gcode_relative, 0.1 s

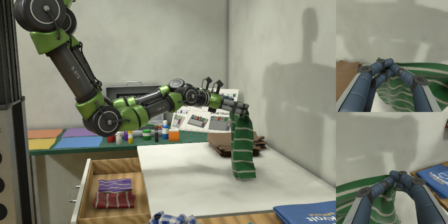R 774 10 1096, 92 -30 -24, -30 -95 0, 0, tips 0 -1 142, 12 3 146, -12 10 144. L 774 184 1097, 97 0 -24, 0 -100 1, 0, tips 0 4 144, 12 -5 146, -12 3 144. Base. Camera 292 -1324 1326, 14 98 -17, 99 -14 -2

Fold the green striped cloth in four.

T1 G91 G1 X-4.4 Y-3.2 Z-4.9 A0.0 B0.0 C0.5 S0.0
T2 G91 G1 X-4.5 Y-3.4 Z-4.9 A0.0 B0.0 C0.0 S0.6
